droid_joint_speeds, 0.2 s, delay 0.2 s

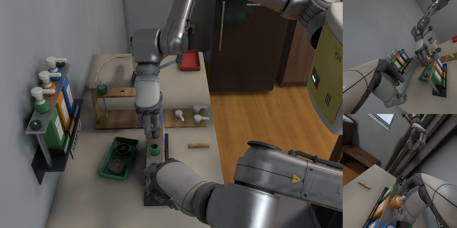R joints 101 37 -89 96 114 -39 -15, 622 101 970, 0 3 -100, 7 100 3, 37, tips 14 24 134, 26 77 135, 7 77 135, -11 44 71. L joints 82 106 -79 114 143 -30 -42, 588 392 1064, 30 -30 -91, -64 64 -42, 30, tips 15 -28 134, 26 -73 135, 7 -74 135, -11 -43 71. Torso joints 638. Base. Camera 575 807 1638, 0 -75 -66, -100 2 -2

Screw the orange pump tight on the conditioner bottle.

[-0.03, -0.78, 0.49, -1.45, 0.32, -1.86, -2.15, 0.65, 0.000, 0.000, 0.000, 0.000, 0.000, 0.000, 0.000, 0.000, 0.000, 0.000, 0.000, 0.000, 0.00, 0.01, 0.00, 0.01, -0.01, 0.00, 0.01, 0.71, 0.000, 0.000, 0.000, 0.000, 0.000, 0.000, 0.000, 0.000, 0.000, 0.000, 0.000, 0.000, 0.000, 0.000, 0.000, 0.00]
